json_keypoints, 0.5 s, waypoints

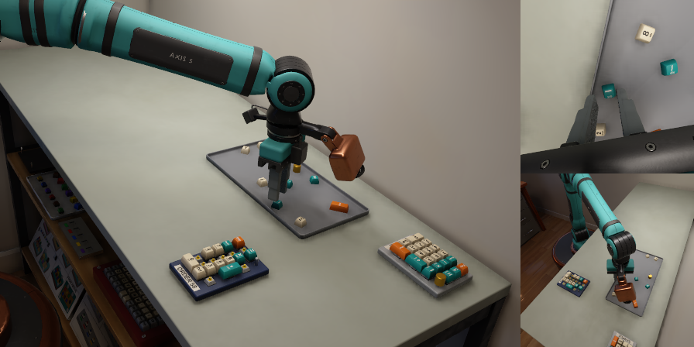R 687 -343 43, 0 0 -100, 83 56 0, 26. Camera 138 -1164 658, 45 73 -51, 87 -48 8
{"arm": {"points": [687.3, -342.4, 163.3, 667.9, -355.7, 43.5, 706.1, -330.2, 43.2]}}

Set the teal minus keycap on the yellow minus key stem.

{"arm": {"points": [689.3, -341.5, 146.2, 670.5, -354.8, 26.2, 708.6, -329.1, 26.2]}}
